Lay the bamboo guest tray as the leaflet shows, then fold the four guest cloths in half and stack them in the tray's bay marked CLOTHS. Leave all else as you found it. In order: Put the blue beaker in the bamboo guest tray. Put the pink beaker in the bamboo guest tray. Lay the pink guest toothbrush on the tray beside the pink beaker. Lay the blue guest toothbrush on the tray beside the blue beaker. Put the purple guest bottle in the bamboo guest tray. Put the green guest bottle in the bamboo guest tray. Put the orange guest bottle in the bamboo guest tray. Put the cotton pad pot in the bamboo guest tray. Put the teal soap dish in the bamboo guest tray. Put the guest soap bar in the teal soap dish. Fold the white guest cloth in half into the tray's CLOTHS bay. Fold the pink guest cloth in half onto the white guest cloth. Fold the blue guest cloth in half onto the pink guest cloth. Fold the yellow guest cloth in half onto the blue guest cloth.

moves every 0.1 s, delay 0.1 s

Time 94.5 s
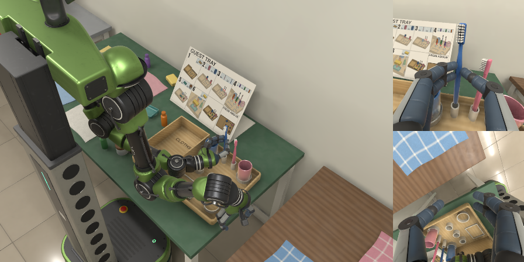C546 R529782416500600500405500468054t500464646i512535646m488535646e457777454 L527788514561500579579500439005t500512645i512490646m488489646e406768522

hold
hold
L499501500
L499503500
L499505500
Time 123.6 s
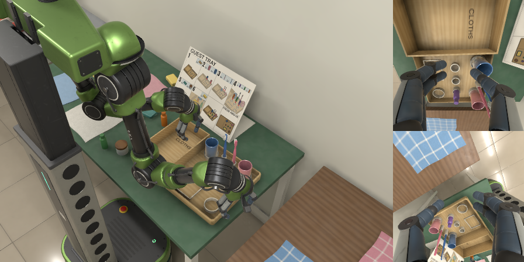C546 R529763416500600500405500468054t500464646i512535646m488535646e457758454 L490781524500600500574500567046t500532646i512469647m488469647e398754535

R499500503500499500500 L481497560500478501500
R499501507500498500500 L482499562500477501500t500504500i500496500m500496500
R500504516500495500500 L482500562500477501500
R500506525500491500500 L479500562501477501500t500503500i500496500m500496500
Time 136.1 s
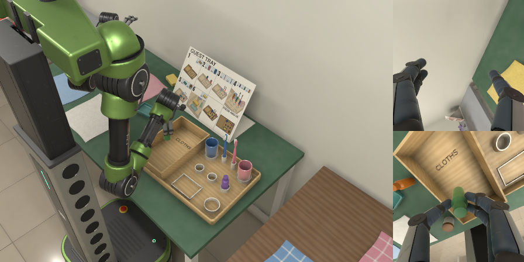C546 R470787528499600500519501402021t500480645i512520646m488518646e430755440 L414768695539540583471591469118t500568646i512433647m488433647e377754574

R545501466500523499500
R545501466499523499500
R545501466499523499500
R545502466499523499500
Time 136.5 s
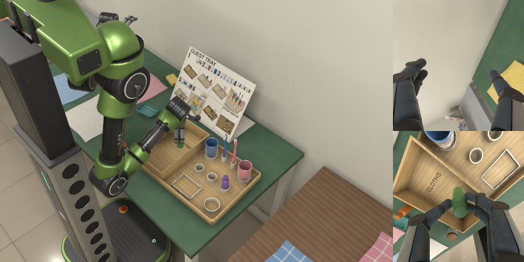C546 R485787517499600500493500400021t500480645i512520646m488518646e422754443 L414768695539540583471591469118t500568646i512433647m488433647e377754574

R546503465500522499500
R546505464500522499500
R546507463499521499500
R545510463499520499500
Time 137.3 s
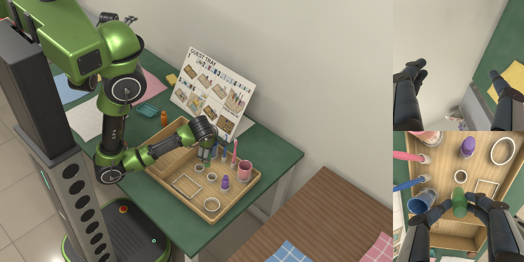C546 R512794495500600500452500412021t500480645i512520646m488518646e422756457 L414768695539540583471591469118t500568646i512433647m488433647e377754574

R512522489500505499500
R506521494
R502519497
R500514498
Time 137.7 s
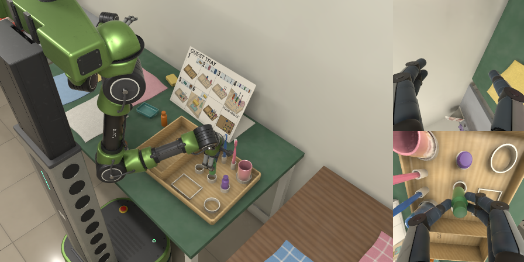C546 R515801493500600500448500414021t500480645i512520646m488518646e422756458 L414768695539540583471591469118t500568646i512433647m488433647e376754574

R500509499
R500505499500500500500
hold
hold
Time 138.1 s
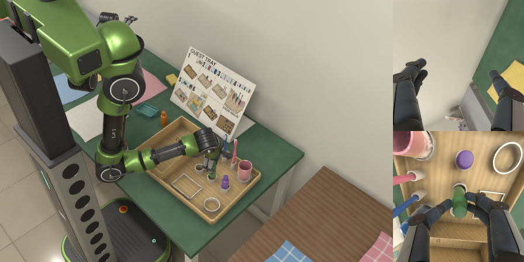C546 R515803493500600500448500414021t500480645i512520646m488518646e422756458 L414768695539540583471591469118t500568646i512433647m488433647e377754574

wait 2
R499500499499500501500
R499502499498500502500
R499504499498500502500
R499506499
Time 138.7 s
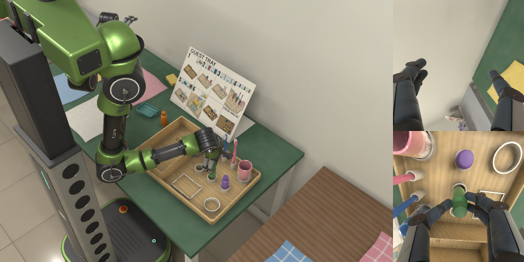C546 R515804493499600499448498414021t500480645i512520646m488518646e423757458 L414768695539540583471591469118t500568646i512433647m488433647e377754574

R499507499
R500507499
R500507499
R500507499
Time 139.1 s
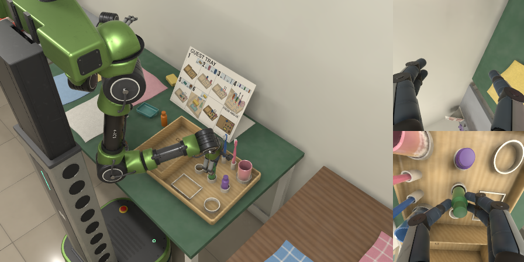C546 R515806493498600498448497415021t500480645i512520646m488518646e423757458 L414768695539540583471591469118t500568646i512433647m488433647e377754574

R500507499
R499507499
R499507499
R500507499
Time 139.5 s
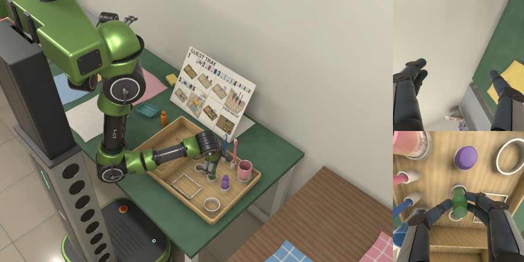C546 R515809493498600498448497414021t500480645i512520646m488518646e423757458 L414768695539540583471591469118t500568646i512433647m488433647e377754574

R500507499
R500507499
R499506499
R499505499
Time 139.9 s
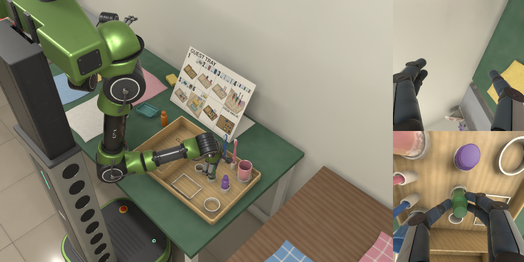C546 R515811493498600498448497415021t500480645i512519646m488518646e423757458 L414768695539540583471591469118t500568646i512433647m488433647e377754574

R500499499
R500499499
hold
hold
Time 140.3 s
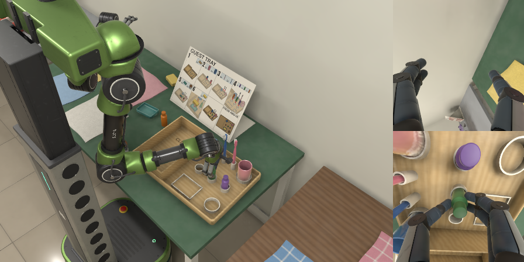C546 R515811493498600498448497415021t500480645i512519646m488518646e423757458 L414768695539540583471591469118t500568646i512433647m488433647e377754574

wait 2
Rt500507498i500494498m500494498
Rt500502500i500498500m500498500
Rt500499500i500501500m500501500
Rt500498500i500502500m500502500
Rt500497500i500503500m500503500
Rt500496500i500504500m500505500
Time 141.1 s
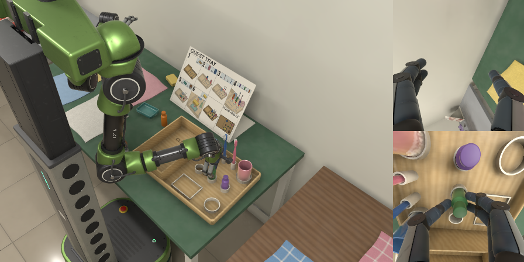C546 R515811493498600498448497415025t500478646i512521646m488520646e423757458 L414768695539540583471591469118t500568646i512433647m488433647e377754574

Rt500493500i500507500m500508500
Ri500505500m500506500
hold
hold
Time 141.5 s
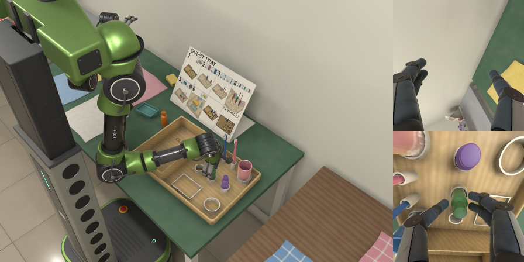C546 R515811493498600498448497415039t500472646i512527647m488527647e423757458 L414768695539540583471591469118t500568646i512433647m488433647e377754574

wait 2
R499497499
R499493499
R499487499
R499481499
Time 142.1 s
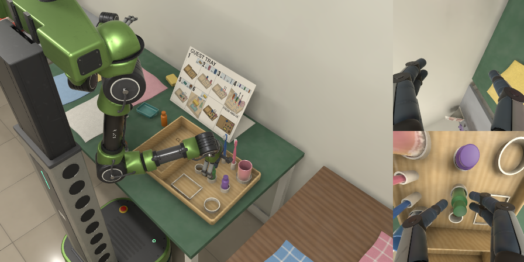C546 R515809493498600498448497414040t500471646i512528647m488528647e423757458 L414768695539540583471591469118t500568646i512433647m488433647e377754574

R498474501500499500500
R495469504500498500500t500499500i500501500m500502500
R490469511500495500500
R483472518501492500500t500498500i500503500m500503500
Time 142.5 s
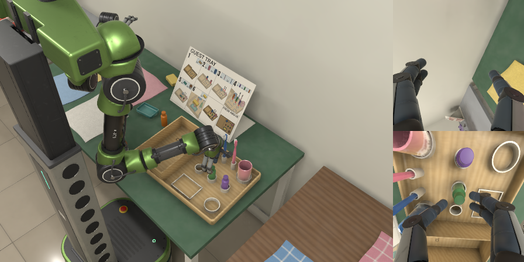C546 R513800494499600498450498413041t500470646i512528647m488529647e423757457 L414768695539540583471591469118t500568646i512433647m488433647e377754574

R475478527501488500500
R469482534501485500500t500497500i500503500m500503500
R464486539501483500500m500502500
R462489542502482500500t500498500i500502500m500502500
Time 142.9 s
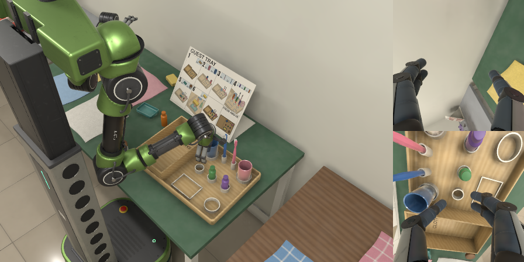C546 R504793505499600498464498407047t500468646i512531647m488532647e422756453 L414768695539540583471591469118t500568646i512433647m488433647e377754574

R462492545502481500500
R463495547502481500500t500499500
R464497550502481500500
R466498552502481500500
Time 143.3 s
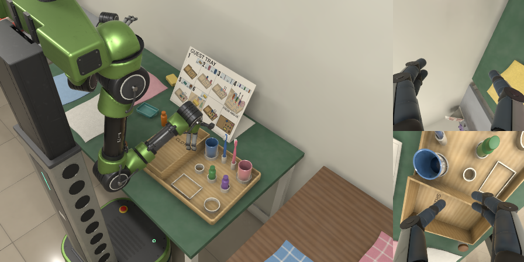C546 R493791520500600499484499401049t500467646i512532647m488532647e427756448 L414768695539540583471591469118t500568646i512433647m488433647e377754574

R467500553501480500500
R467501553501480501500
R468502554501480501500
R468502554501480501500
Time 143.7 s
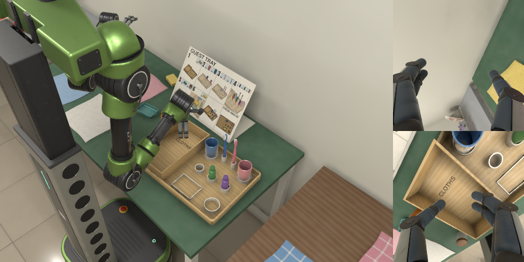C546 R484791535501600499503499400049t500466646i512532647m488532647e434758449 L414768695539540583471591469118t500568646i512433647m488433647e377754574

R468502555501480501500
R468501555501480501500
R468501555501481501500
R469502554501481500500
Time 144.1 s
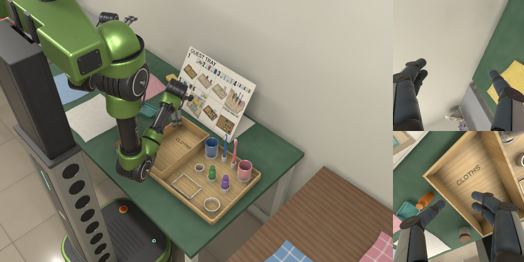C546 R472792556500600500528500404049t500466646i512532647m488532647e444759462 L414768695539540583471591469118t500568646i512433647m488433647e376754574

R470503551501482500500
R472505546501483500500
R477507538501486501500
R482510530501488501500
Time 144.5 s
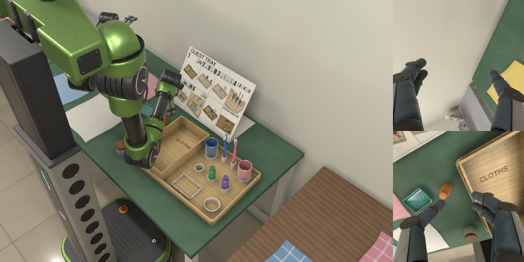C546 R463794571500600500546499411049t500466646i512532647m488532647e448759475 L414768695539540583471591469118t500568646i512433647m488433647e376754574

R488512520
R493513512501495500500
R496511505
R498508501500499500500
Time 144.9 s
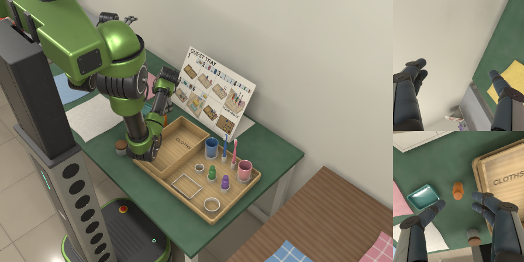C546 R460798577500600500552500415049t500466646i512532647m488532647e449758479 L414768695539540583471591469118t500568646i512433647m488433647e376754574

hold
hold
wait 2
R501502499
R501505498m500499500
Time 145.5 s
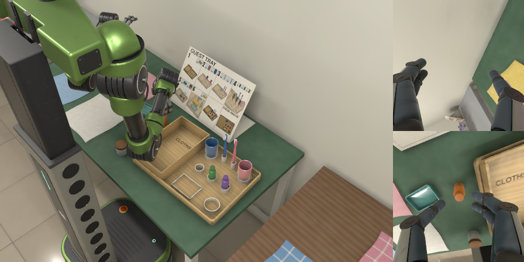C546 R460799577500600500553500415049t500466646i512532647m488532647e449758480 L414768695539540583471591469118t500568646i512433647m488433647e376754574

R500510498
R500514498t500501500i500499500
R500519498t500504499i500497499m500497499
R500522498t500502500i500498500m500498500
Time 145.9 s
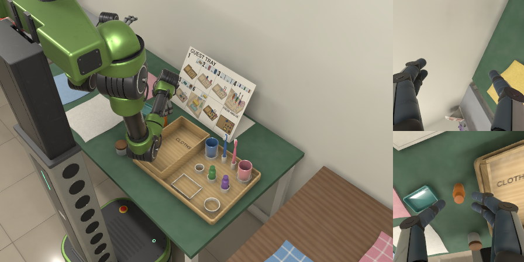C546 R460803577500600500553500415048t500467646i512532647m488532647e449758479 L414768695539540583471591469118t500568646i512433647m488433647e376754574

R500523498t500503500i500497500m500497500
R500521498t500500501i500500501m500500501
R500516498
R500511498t500499500m500501500
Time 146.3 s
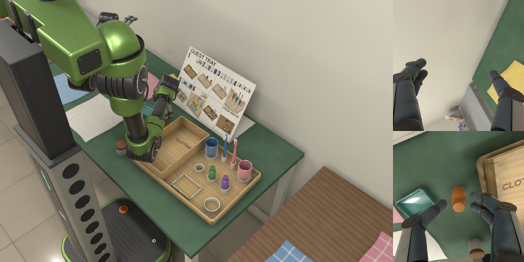C546 R460810577500600500553500415044t500469646i512530647m488530647e448758478 L414768695539540583471591469118t500568646i512433647m488433647e376754574

hold
hold
hold
hold
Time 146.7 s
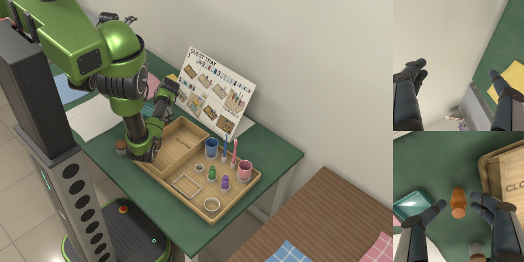C546 R460812577500600500553500415045t500469646i512531647m488530647e448758478 L414768695539540583471591469118t500568646i512433647m488433647e376754574

Rt500504500i500495500m500496500
Rt500505500i500494500m500495500
Rt500505500i500494500m500495500
Rt500505500i500494500m500495500
Rt500505500i500494500m500495500
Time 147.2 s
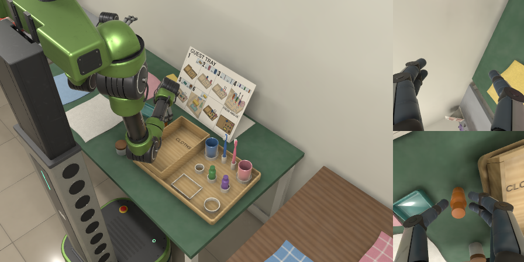C546 R460812577500600500553500415035t500474645i512525647m488526647e448758478 L414768695539540583471591469118t500568646i512433647m488433647e376754574

Rt500505500i500494500m500495500
Rt500505500i500494500m500495500
Rt500505500i500494500m500495500
Rt500499500i500499499m500495500
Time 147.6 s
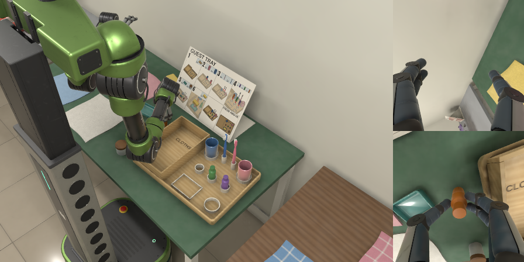C546 R460812577500600500553500415024t500478646i512519647m488520647e448758478 L414768695539540583471591469118t500568646i512433647m488433647e376754574

Rt500502500i500497499m500499500
R500500499t500507498i500494498m500497499
Rt500511496i500492498m500495498
hold
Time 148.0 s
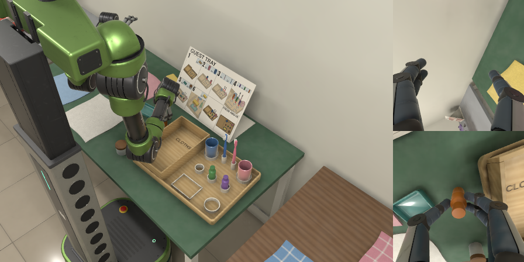C546 R460812577500600500553500415023t500479646i512518647m488519647e448758478 L414768695539540583471591469118t500568646i512433647m488433647e376754574

hold
Rt500508498
hold
hold
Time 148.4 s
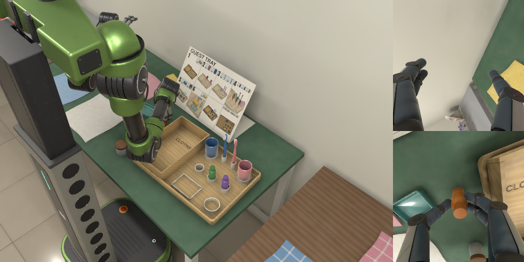C546 R460812577500600500553500415022t500480645i512519647m488519647e448758478 L414768695539540583471591469118t500568646i512433647m488433647e376754574

R500496499
R500492499
R500484499
R500476499
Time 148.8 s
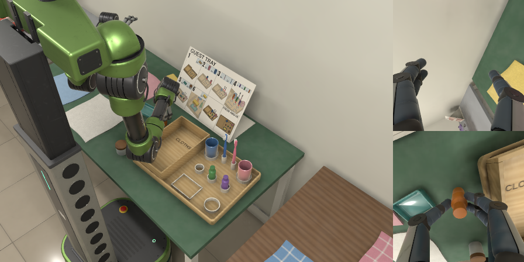C546 R460810577500600500553500415022t500480645i512519647m488519647e448758478 L414768695539540583471591469118t500568646i512433647m488433647e376754574

R500467499
R500460498
R501457496
R503457492500501500500
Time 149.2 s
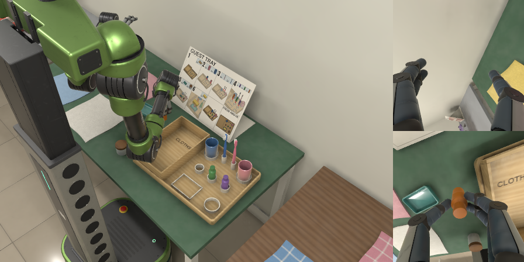C546 R460799577500600500553500415022t500480645i512519647m488519647e449758479 L414768695539540583471591469118t500568646i512433647m488433647e376754574

R508463485500503500500
R513470476500506500500
R520480465500508500500
R525487455500511500500
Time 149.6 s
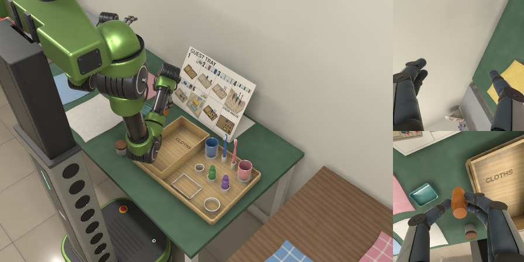C546 R464788571500600500548500412022t500480645i512519647m488519647e448758476 L414768695539540583471591469118t500568646i512433647m488433647e376754574

R529493448500512500500t500509497i500490497m500493498
R531497444499513500500t500510496m500492497
R532499443499513500500t500511496i500489496
R532499442499513500500
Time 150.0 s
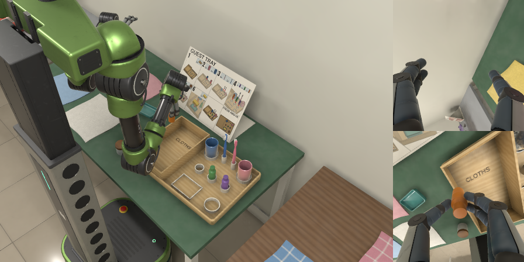C546 R474787553500600501535501406021t500480645i512518647m488518646e445759463 L414768695539540583471591469118t500568646i512433647m488433647e376754574

R533500442500513500500
R533500441500514499500
R533500441499514499500
R532500441499514499500
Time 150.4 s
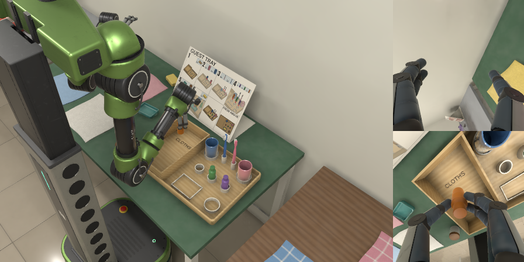C546 R484787535499600501520501402021t500480645i512518647m488518646e436758453 L414768695539540583471591469118t500568646i512433647m488433647e376754574

R532501442499513500500
R532503443499513500500
R530507447499511499500
R527512453499509499500
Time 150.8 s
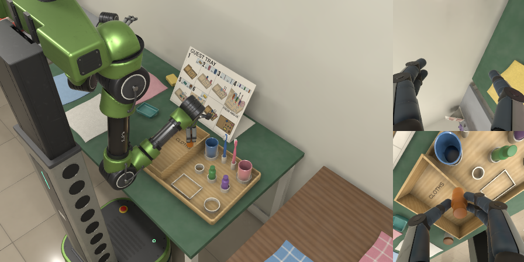C546 R494788516499600501506501400021t500480645i512518647m488518646e428757452 L414768695539540583471591469118t500568646i512433647m488433647e376754574

R522519462499507499500
R518524471
R512528481
R506528489500501500500
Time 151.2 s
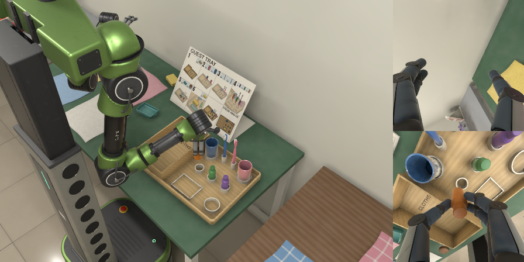C546 R501795506500600500500500400021t500480645i512518647m488518646e424756454 L414768695539540583471591469118t500568646i512433647m488433647e377754574

R502525494
R501520496
R500514498
R500509499
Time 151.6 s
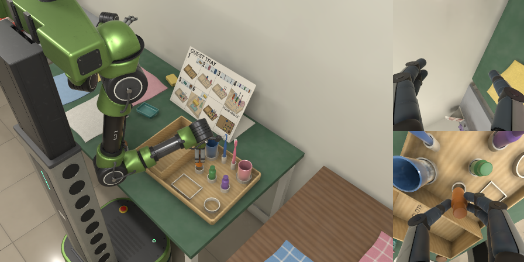C546 R501802505499600500500500400021t500480645i512518647m488518646e422756454 L414768695539540583471591469118t500568646i512433647m488433647e377754574

R500505499
hold
hold
hold
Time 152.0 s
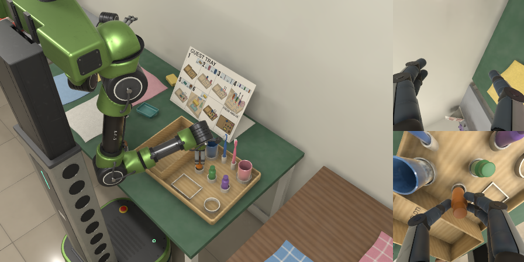C546 R501803504500600500500500400021t500480645i512518647m488518646e422756454 L414768695539540583471591469118t500568646i512433647m488433647e377754574

hold
R500500500498500500500
R500502501496500500500
R500504501
R500505500
R500506499
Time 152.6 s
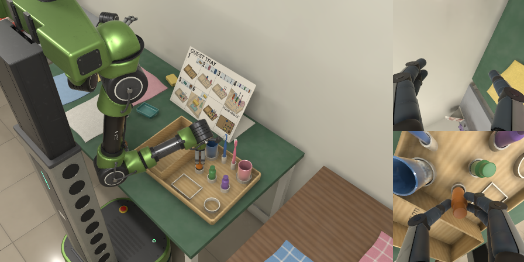C546 R502804505500600497500497400021t500480645i512518647m488518646e423756454 L414768695539540583471591469118t500568646i512433647m488433647e377754574

R500507499
R500507499
R499507499
R499507499
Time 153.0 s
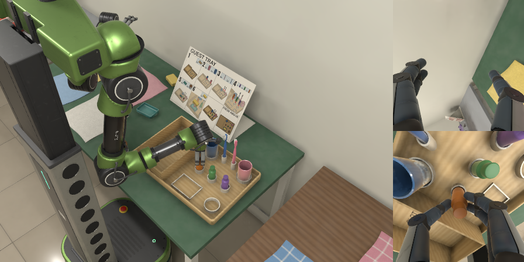C546 R502806505499600496500496400021t500480645i512518647m488518646e423756454 L414768695539540583471591469118t500568646i512433647m488433647e377754574

R499508499
R500508499
R500507499
R500507499
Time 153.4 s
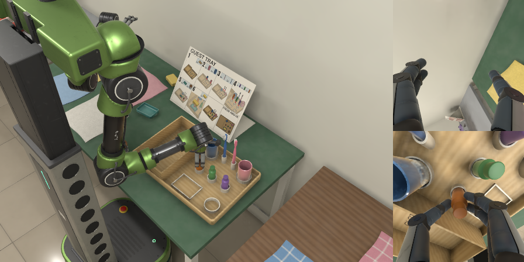C546 R502809505499600496500496400021t500480645i512518647m488518646e423756454 L414768695539540583471591469118t500568646i512433647m488433647e377754574

R500506499
R500506499
hold
R500499499
